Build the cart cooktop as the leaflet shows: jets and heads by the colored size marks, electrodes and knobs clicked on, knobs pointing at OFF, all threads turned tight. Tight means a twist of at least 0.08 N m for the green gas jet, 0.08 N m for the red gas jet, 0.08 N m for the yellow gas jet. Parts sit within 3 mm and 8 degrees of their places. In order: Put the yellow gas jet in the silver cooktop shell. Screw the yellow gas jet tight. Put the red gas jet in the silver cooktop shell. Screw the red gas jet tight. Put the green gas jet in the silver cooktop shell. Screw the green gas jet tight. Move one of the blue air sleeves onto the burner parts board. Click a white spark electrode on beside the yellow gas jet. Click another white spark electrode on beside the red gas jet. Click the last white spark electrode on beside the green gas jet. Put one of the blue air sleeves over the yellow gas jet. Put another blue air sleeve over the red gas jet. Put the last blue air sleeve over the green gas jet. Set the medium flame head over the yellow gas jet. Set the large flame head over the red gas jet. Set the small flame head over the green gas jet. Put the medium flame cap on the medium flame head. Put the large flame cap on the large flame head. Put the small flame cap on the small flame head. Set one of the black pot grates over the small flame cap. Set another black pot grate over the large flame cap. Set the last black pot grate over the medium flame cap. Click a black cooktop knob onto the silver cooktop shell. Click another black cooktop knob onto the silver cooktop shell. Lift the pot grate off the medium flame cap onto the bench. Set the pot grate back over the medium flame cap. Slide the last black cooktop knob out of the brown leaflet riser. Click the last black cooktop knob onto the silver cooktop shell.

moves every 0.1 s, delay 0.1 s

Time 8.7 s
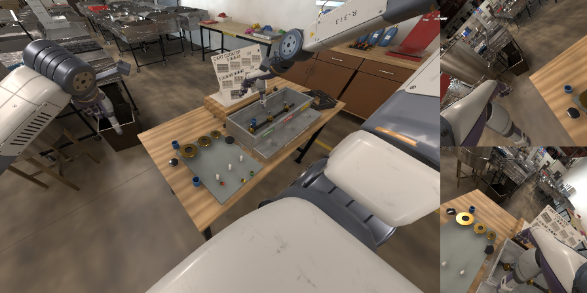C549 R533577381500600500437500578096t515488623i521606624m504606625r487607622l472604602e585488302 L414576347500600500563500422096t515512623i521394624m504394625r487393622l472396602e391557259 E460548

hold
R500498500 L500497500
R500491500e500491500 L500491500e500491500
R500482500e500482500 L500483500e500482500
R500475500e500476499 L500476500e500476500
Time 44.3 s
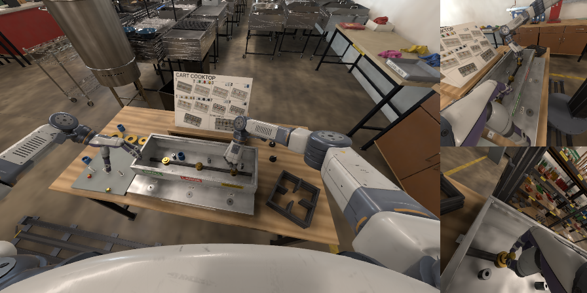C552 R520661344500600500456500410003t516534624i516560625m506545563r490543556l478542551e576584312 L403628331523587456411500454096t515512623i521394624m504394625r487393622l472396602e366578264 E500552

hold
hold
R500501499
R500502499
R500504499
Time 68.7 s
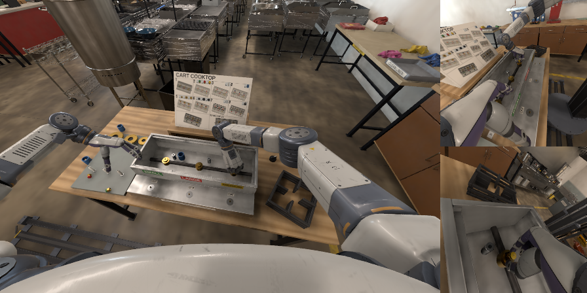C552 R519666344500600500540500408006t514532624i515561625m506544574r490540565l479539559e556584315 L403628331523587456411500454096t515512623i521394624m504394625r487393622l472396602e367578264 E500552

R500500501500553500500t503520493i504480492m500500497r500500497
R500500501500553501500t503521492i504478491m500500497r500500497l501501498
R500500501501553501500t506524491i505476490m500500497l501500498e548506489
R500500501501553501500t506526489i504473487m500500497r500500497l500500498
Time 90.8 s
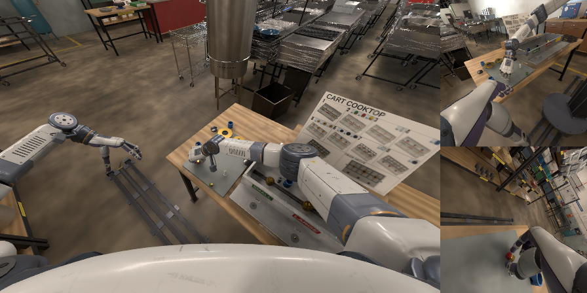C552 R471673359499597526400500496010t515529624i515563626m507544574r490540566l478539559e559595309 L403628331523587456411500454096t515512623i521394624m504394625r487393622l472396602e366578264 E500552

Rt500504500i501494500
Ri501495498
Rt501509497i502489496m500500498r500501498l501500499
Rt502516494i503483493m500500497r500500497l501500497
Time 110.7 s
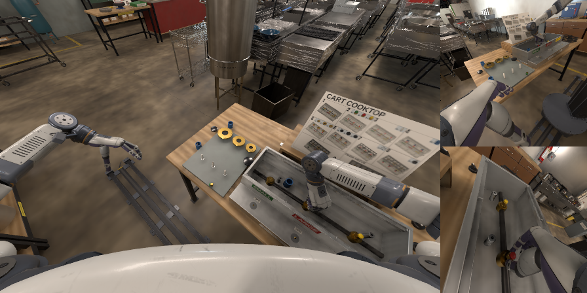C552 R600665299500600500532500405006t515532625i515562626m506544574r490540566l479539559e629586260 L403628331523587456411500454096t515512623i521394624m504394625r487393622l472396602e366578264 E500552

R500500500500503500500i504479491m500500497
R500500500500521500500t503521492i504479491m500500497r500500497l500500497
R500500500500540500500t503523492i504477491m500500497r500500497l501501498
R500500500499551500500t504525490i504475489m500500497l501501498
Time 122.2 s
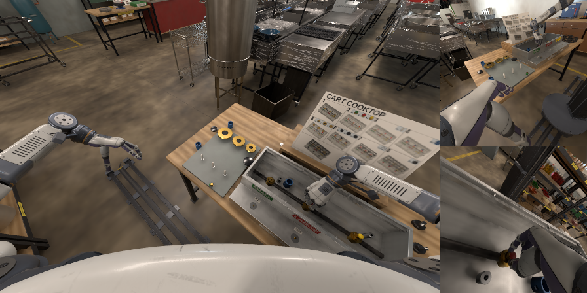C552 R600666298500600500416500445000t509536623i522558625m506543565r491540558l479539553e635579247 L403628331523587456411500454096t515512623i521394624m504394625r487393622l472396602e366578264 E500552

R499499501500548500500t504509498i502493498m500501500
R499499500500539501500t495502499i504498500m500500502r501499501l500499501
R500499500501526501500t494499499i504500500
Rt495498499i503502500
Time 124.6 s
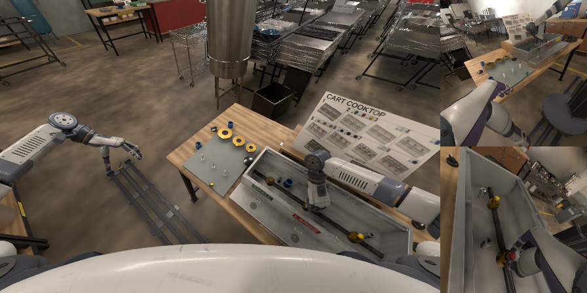C552 R600665298500600500514500401006t514532625i515562626m506543574r490540566l479539560e630585260 L403628331523587456411500454096t515512623i521394624m504394625r487393622l472396602e366578264 E500552

R500500500500553501500i505472487m500500497r500500497l501500497
R500500500500553501500t503526489m500500497r500500497l501500497
R500499500500553501500m500500497
R501499499500553500500t503525489i504474488m500500497r500500497l500500498
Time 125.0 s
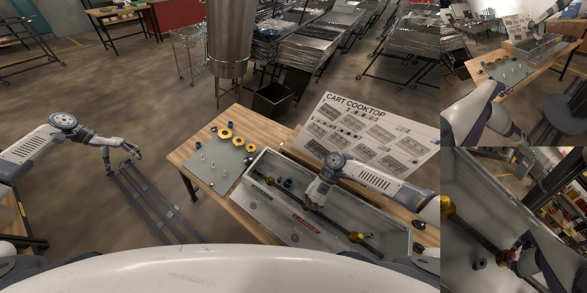C552 R600666299500600500435500424003t515533624i517559625m507543570r490540562l479539555e633582253 L403628331523587456411500454096t515512623i521394624m504394625r487393622l472396602e366578264 E500552

R501500499500552500500t503523491i503476490m500500497l500500498
R500500499500552500500t503520492i502479491m500500497r500501497l500500498
R500499499500548500500t501511497i502489496m500500499r500500499l500500499
R500499499501539500500t499500500i501500500m500500502r500500501l500500501
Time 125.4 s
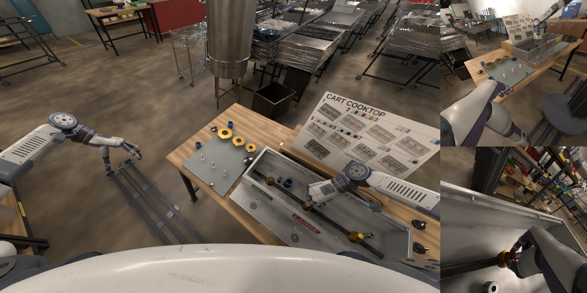C552 R600666299500600499401500488004t515533624i516559625m507543566r490540559l479539553e638572243 L403628331523587456411500454096t515512623i521394624m504394625r487393622l472396602e366578264 E500552

R500499499501525500500t500498500i501502500m500500502
R500499499501512500500t500497500i501504500r500500502
Rt501495500i500505500m500500502r500500502l501500502
Rt501495500i499506500m500499503
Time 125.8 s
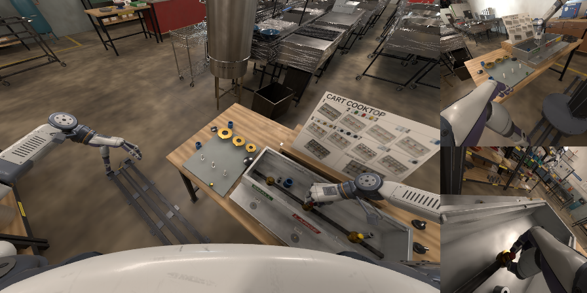C552 R600665299500600500402500519008t514530624i517563625m507543568r490540560l479539554e640563239 L403628331523587456411500454096t515512623i521394624m504394625r487393622l472396602e366578264 E500552

Rt501497500i499504500m500500505r500500502l500500502
R500500500500488501500m500500502r500500502l500500502
R499500500500468501500i499500500m500500502r500500502
R500500501500453500500m499500502r500500502l500500502
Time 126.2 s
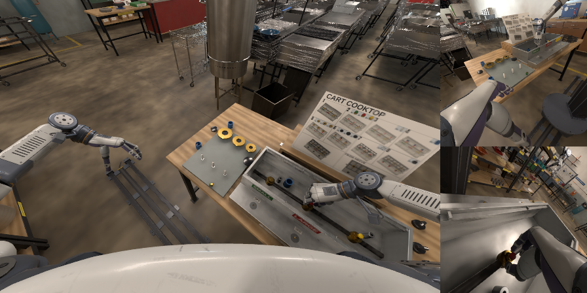C552 R600665298500600500401500514014t515526624i516568625m507543572r490540563l479539556e639564239 L403628331523587456411500454096t515512623i521394624m504394625r487393622l472396602e366578264 E500552

R500500501500448499500r500500502l500500502
R501500501500447499500
R500500500500447499500r500500502e487526527
R500500500500447499500l500500501
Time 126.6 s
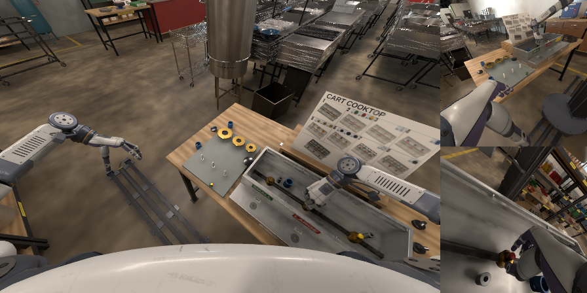C552 R600665298499600501421500439014t515526624i515568625m506543574r490540565l479539559e635578246 L403628331523587456411500454096t515512623i521394624m504394625r487393622l472396602e366578264 E500552

R500500500500447499500
R500500500500447499500
R500500501500447499500
R500500500499451499500t500504500i500495500
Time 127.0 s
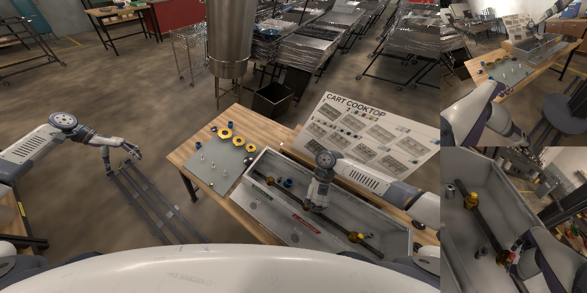C552 R600665298499600501483501401014t515526624i515568625m506543574r490540566l478539560e631585256 L403628331523587456411500454096t515512623i521394624m504394625r487393622l472396602e366578264 E500552

R500500500499460499500
R500500500500474499500i500494500
R500501500500488500500t500503501i500495500m500501500
Rt500503501
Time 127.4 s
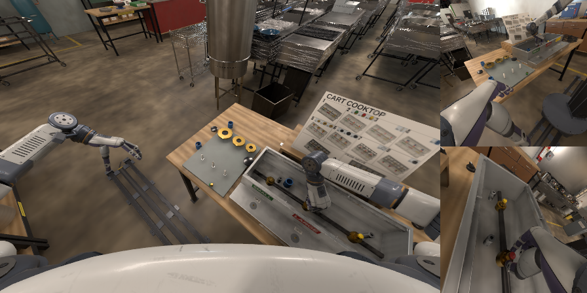C552 R600665298500600500532500405008t515530624i515563626m506543574r490540566l478539560e629587260 L403628331523587456411500454096t515512623i521394624m504394625r487393622l472396602e366578264 E500552

Rt500504500i500499499
R500500501500512500500t500506498i501491498r500501499
R500500501500531500500t502517494i504481493m500500497r500500497l501501498
R500500500500547500500t503523491i505474490
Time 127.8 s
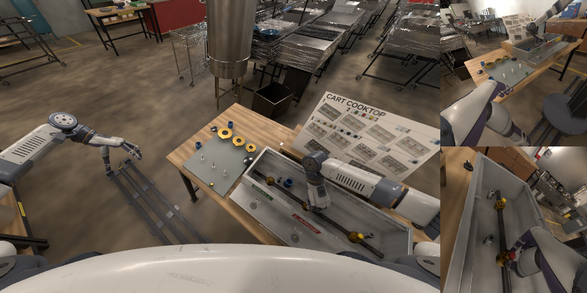C552 R600665298499600500522500402006t514532624i515562626m506544574r490540566l478539560e629587260 L403628331523587456411500454096t515512623i521394624m504394625r487393622l472396602e366578264 E500552

R500500500500552500500t503520493i504477491m500500497r500500497l501501497
R501500500500553500500t503519494i503479492m500500497r500500497e510488484
R501500500500554500500t503517494i503481493m500500497l500500498
R501500500500554500500t504516495i500483494m500500497r500500497l500500498
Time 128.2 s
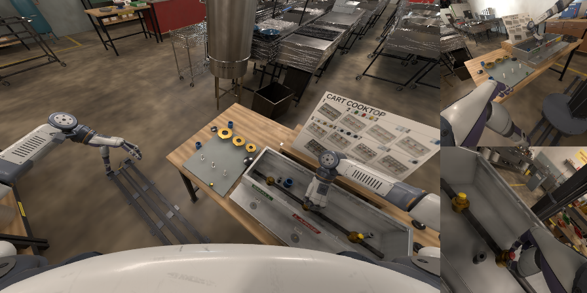C552 R599665298500600500460500408004t514533624i518560626m506544570r491540562l479540557e631585255 L403628331523587456411500454096t515512623i521394624m504394625r487393622l472396602e366577264 E500552

R501500500500554500500t504513496i502486495m500500497l500500498
R502500499500554500500t504511497i502489497m500500497r500500497l500501498
R501500499500553501500t504509497i502491497m500500497r499501497l500501498
R501500498500548501500t502505499i501495499m500500499r500500499l500500499
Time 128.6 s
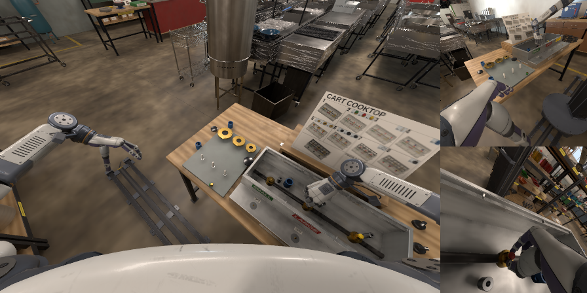C552 R600665299500600500405500470005t514532624i516560626m506544566r491540559l479540554e636576245 L403628331523587456411500454096t515512623i521394624m504394625r487393622l472396602e366577264 E500552

R501499498500539500500t500501500i500499500m500500502r500500502l500499501
R501499498500527500500t500499500i499502500m500500502r500500502l500500501
Rt501497500i499503499l500500501
R500500499500492500500t501494500i499507499m500500502r500500502l500500502
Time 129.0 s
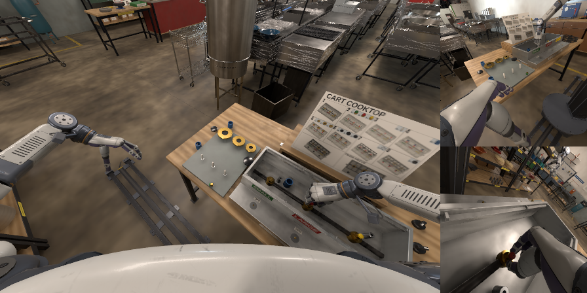C552 R600665299500600500402500518008t513530624i515562626m506544567r490540560l478540554e639564239 L403628331523587456411500454096t515512623i521394624m504394625r487393622l472396602e366578264 E500552

R499500500501469500500t501494500m500500502r500500503l501499503
R499500501501454500500t501498500m500500502r500500504l501498503e492531516
R500501500500448500500i500501500m500500502l501499503
R500500501500446500500m500500502r500500502l500500502
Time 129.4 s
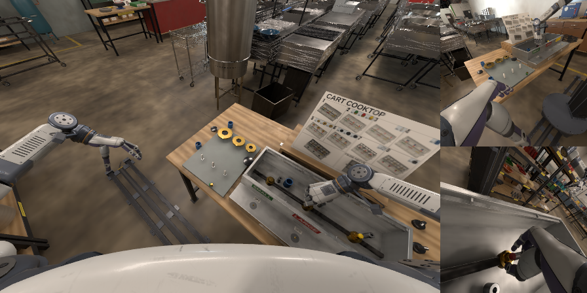C552 R600665298499600501404500473016t514525624i515568625m506544569r490540563l479539557e638571242 L403628331523587456411500454096t515512623i521394624m504394625r487393622l472396602e366578264 E500552

R500500500499446499500m500500502r500500502
R500500500500447499500m500500502l500500501
R500500500500447499500m500500502
R500500500500447499500m500500502
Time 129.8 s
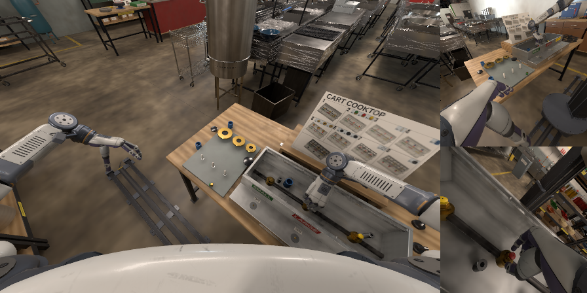C552 R600665298499600501449500414015t514526624i515568625m506544572r490540566l479539559e633583251 L403628331523587456411500454096t515512623i521394624m504394625r487393622l472396602e366578264 E500552

R500500500500447499500m500500502
R500500500500452499500t500505500i500495500m500500502
R500500500499461499500
R499501500499474499500t500505500i500495500
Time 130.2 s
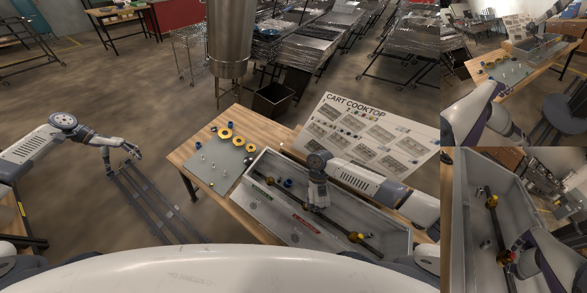C552 R600665298499600501516501401012t515528624i515566625m506544574r490540566l479539559e629587258 L403628331523587456411500454096t515512623i521394624m504394625r487393622l472396602e366578264 E500552

R499501500500488500500t500504500i500495500
R500501500500496500500t501508498i501491498m500500499
Rt502520493i503479492m500500497r500500498l500500498
R500500500500511500500t504531486i506470485r500500497l501500497
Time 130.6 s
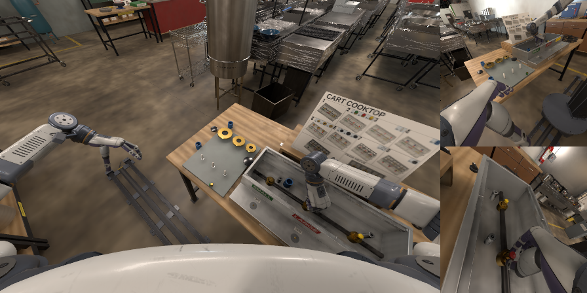C552 R600666299499600500533500406005t515533624i515561625m506544574r490540566l479539559e629587259 L403628331523587456411500454096t515512623i521394624m504394625r487393622l472396602e366578264 E500552

R500500500500532500500t503528488i505473487m500500497
R501500500500547500500m500500497r500500497l501501497e505494492
R500500500500552500500t505526489i505475489m500500497r500500497
R500500500500553500500t507524490i503476490m500500497l500500498
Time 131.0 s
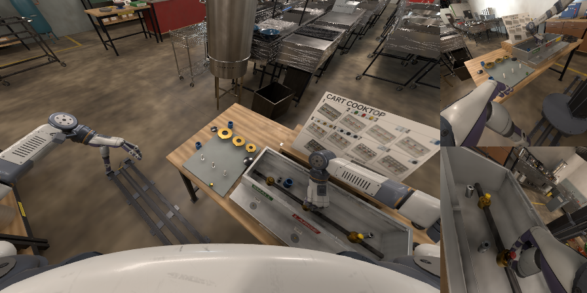C552 R600666298500600500487500401002t511535623i517559625m507544570r491540562l479539556e629587258 L403628331523587456411500454096t515512623i521394624m504394625r487393622l472396602e366578264 E500552

R499499500500553501500t508522491i503478491m500500497r500500497l500500498
R499500500500553501500t507521492i503481492m500500497l500500498
R500500500500553500500t507518494i502484494m500500497r499501497l500501498
R500500499500552500500t507515495i500487495m500500497l500501498
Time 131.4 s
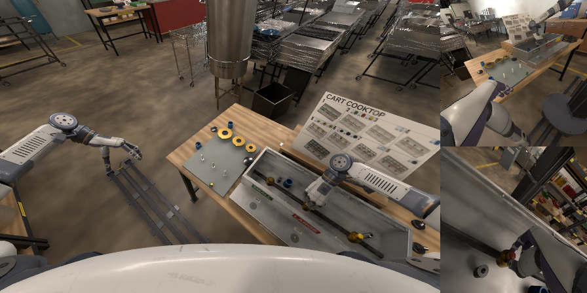C552 R600666298500600500422500437003t512534624i516559625m507544566r491540559l479540553e633582250 L403628331523587456411500454096t515512623i521394624m504394625r487393622l472396602e366578264 E500552

R500500499500552500500t506514496i502488496
R500499499500547501500t503508498i501494498m500500499
R500499499501539501500t499500500i500499500m500500502r501499501l500499501
R500499499501525500500t499498500i499502500m500500502
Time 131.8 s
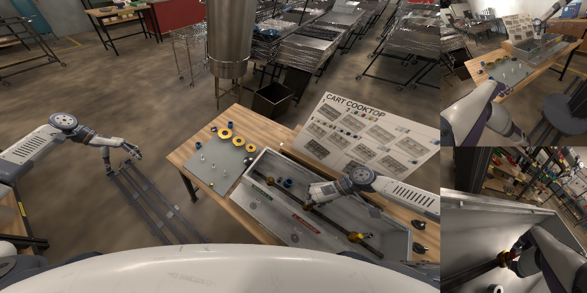C552 R600666299499600499400499503004t514533624i516560625m507544564r490541557l479541552e638570240 L403628331523587456411500454096t515512623i521394624m504394625r487393622l472396602e366578264 E500552

R500499499500511500500t500496500i499504500
Rt501494500i500506500m500500502r500500502l500500502
R500501500i500506500m500499505l501500503
Rt502497500i500504500r499501505l501499503
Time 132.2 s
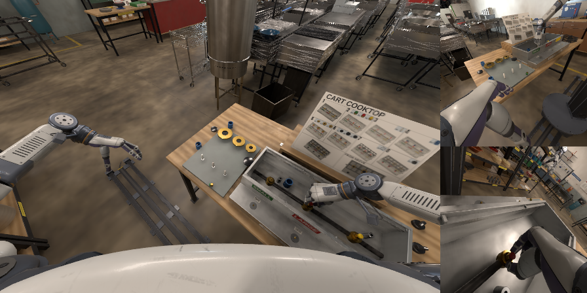C552 R600666299499600499402499519012t513528624i516565625m507544567r491540559l478540554e639564238 L403628331523587456411500454096t515512623i521394624m504394625r487393622l472396602e366578264 E500552

R499500500501489500500m499500505r499500504l501498503
R499500499501469500500t501500500e496520509
R499500500500453500500r500500502l500500502
R500500501500447499500m500500502r500500502
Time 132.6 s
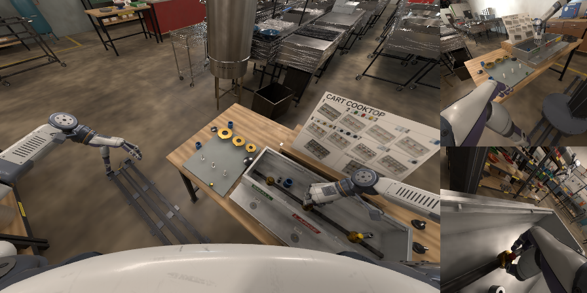C552 R600665298499600501400499491015t515526624i515568625m506543572r490540563l479538557e639568240 L403628331523587456411500454096t515512623i521394624m504394625r487393622l472396602e366577264 E500552

R501500501500447499500m500500502
R501500500500446499500r500500502l500500501
R500500500499446499500l500500501
R499500500499447499500
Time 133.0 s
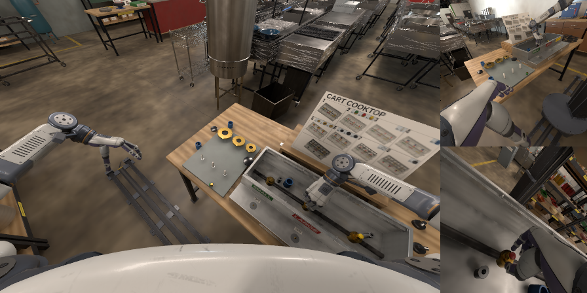C552 R600665298499600501427500432015t515526624i516568625m506543574r490540565l479538558e634581248 L403628331523587456411500454096t515512623i521394624m504394625r487393622l472396602e366577264 E500552

R499500500500447500500l500501501e489511522
R500500500500446500500
R500500500500451499500t500505500i500496500
R500500500500461499500
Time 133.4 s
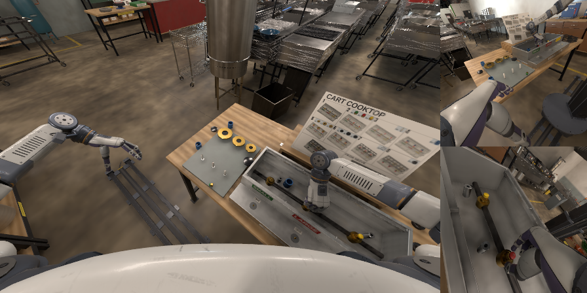C552 R600666298499600500502500400015t515526624i516568625m506543574r490540566l478539560e630586257 L403628331523587456411500454096t515512623i521394624m504394625r487393622l472396602e366578264 E500552

R500500500500474499500i500496500e499497508
R500501500500487499500t500504500i500495500
Rt500503500
Rt500503499i500496499e500498502
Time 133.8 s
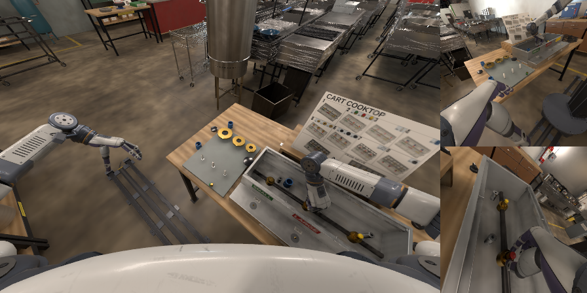C552 R600666299500600500533500406006t515532624i516563626m506543574r490540566l478539560e629586260 L403628331523587456411500454096t515512623i521394624m504394625r487393622l472396602e366578264 E500552

Rt501514495i502486495m500500498r500501498l501500498
Rt503525490i504475489m500500497r500500497
Rt504531486i506471485m500500497l501500497
R500499500500512500500t504532485i505469484m500500497r500500497
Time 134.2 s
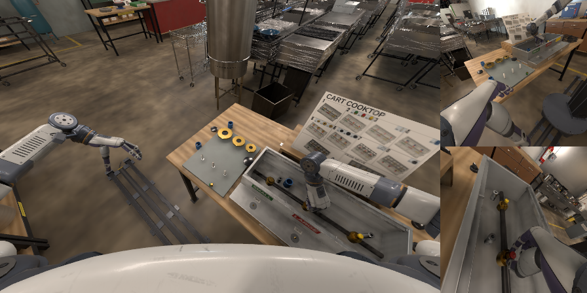C552 R600666298500600500533500406002t515535623i519560625m506543572r490540564l479539558e629586261 L403628331523587456411500454096t515512623i521394624m504394625r487393622l472396602e366578264 E500552

R501499500500531500500t506533484i503469483m500500497r500500497l501500497
R500500500500545501500i505469484m500500497r500500497
R499499500500551501500i506470484m500500497r500500497l500500498
R499499500500551500500m500500497r500500497l500500498
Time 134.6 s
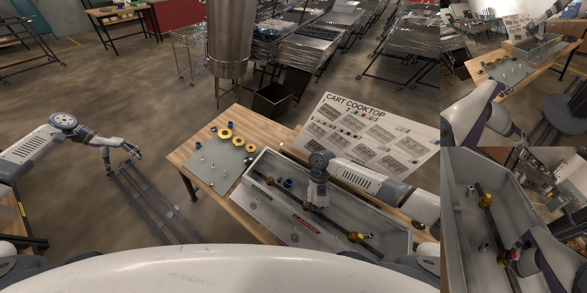C552 R600666298500600500487500401002t514535624i516559624m506544568r490540561l480539555e630585259 L403628331523587456411500454096t515512623i521394624m504394625r487393622l472396602e366578264 E500552

R500500500499551500500
R500499500500546501500m500500497r500501498l500501498
R500499499500538501500
R499499499500531500500
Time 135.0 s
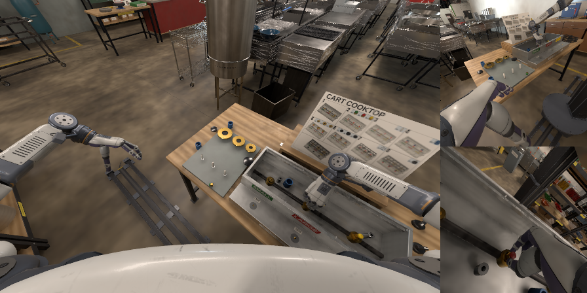C552 R600666299500600500432500427002t514535624i516559624m506544566r491540558l479540553e633581251 L403628331523587456411500454096t515512623i521394624m504394625r487393622l472396602e366578264 E500552

R499499500500529500500t507533484m500501498r499501499l500501499
R499499500500529500500
R499499499501528500500
R499499499501528500500r500501499l500501499
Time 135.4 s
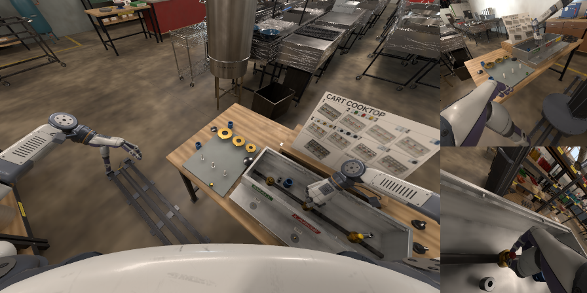C552 R600666299500600499407500463003t514535624i516559624m506544563r490541557l478541552e636575245 L403628331523587456411500454096t515512623i521394624m504394625r487393622l472396602e366578264 E500552

R499499499500528501500
R499499499500529501500
R499499499500529500500r500502499
R499499499500523500500
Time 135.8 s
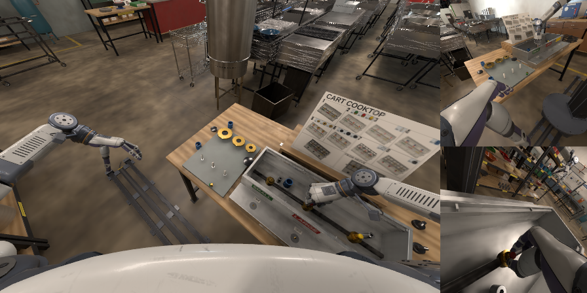C552 R600666298500600500400500509003t514535624i516559624m506545563r490542556l478542551e639567240 L403628331523587456411500454096t515512623i521394624m504394625r487393622l472396602e366578264 E500552

hold
R499499500501503500500
hold
hold
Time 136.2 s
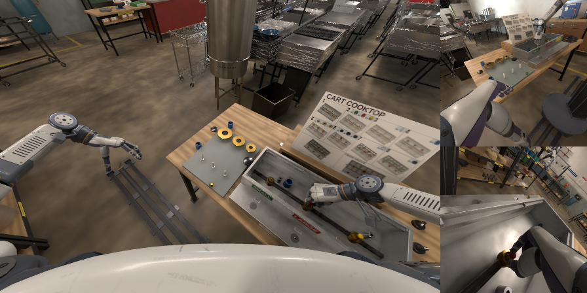C552 R600666298500600500403500525003t514535624i516559624m506545563r490543556l478542551e639563239 L403628331523587456411500454096t515512623i521394624m504394625r487393622l472396602e366578264 E500552

hold
Rt504518494i503484494
R499498500t501500500i500499500
Rt500498500i500502500
Rt500496500i499504500
Rt500492500i499509500m500500502r500499502l500499501
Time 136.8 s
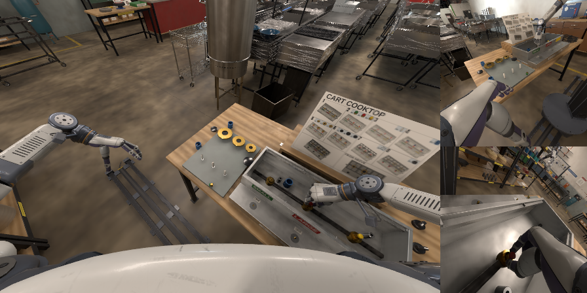C552 R600666299500600500403500524005t515533624i516560625m506545563r490543556l478542551e639563239 L403628331523587456411500454096t515512623i521394624m504394625r487393622l472396602e366578264 E500552

Rt500491500m500497504r500496504l501497503
Rt500494500i499505500m500499507r500499505l500499504
Rt501498500m500500506r500499503l500499503
Rt501501500m500500506r500500506l501499505
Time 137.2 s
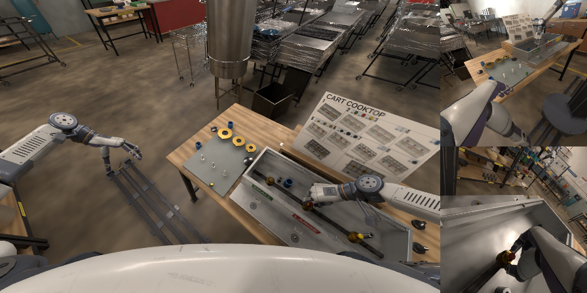C552 R600666299500600500403500524017t514524624i515569625m506543565r490541558l478540553e640562239 L403628331523587456411500454096t515512623i521394624m504394625r487393622l472396602e366578264 E500552

Rm500500505
Rm500500502r500499505l501499504
R501500500m500501502r500500502
hold
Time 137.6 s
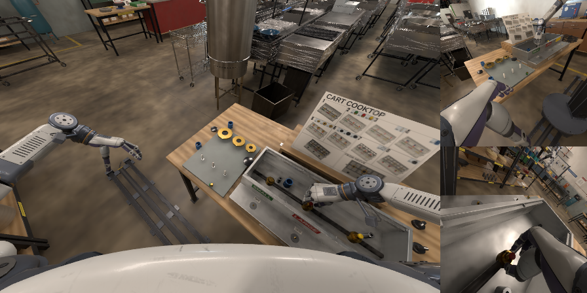C552 R600666299500600500403500524017t515524624i515569625m506543573r490540565l479539559e640562239 L403628331523587456411500454096t515512623i521394624m504394625r487393622l472396602e366578264 E500552

hold
hold
R500500500500479500500t500503500i500498500
R500500500500459500500t501515497i502487497m500500498r500500498l500501498e494529513
R500500501500449500500t500506499i500495499m500500501r499500500l500501500
